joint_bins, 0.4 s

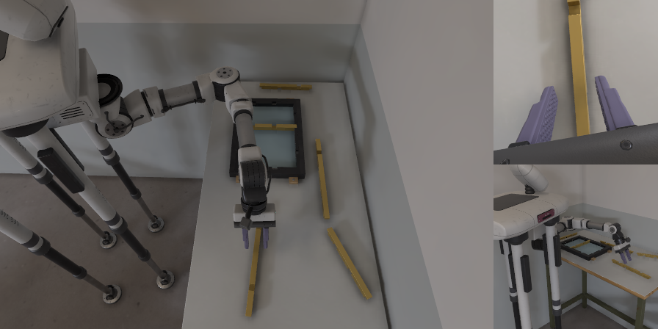R joints -8 91 87 108 86 64 8, 546 -447 911, -11 -46 -88, -95 30 -4, 42. Torso joints 602. Base. Camera 438 -761 1789, 15 54 -82, 95 -30 -2

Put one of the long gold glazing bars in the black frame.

148 115 132 105 120 125 157 97 128 128 128 128
